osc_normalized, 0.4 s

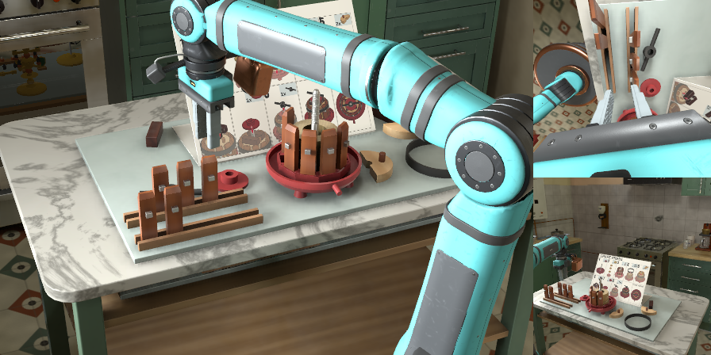R 504 88 180, 0 -1 -100, 100 -5 0, 32. Camera -651 797 914, 69 -50 -52, -58 -81 1

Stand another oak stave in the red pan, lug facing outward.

[-0.104, 0.407, -0.121, -0.002, -0.001, -0.209, 0.42]
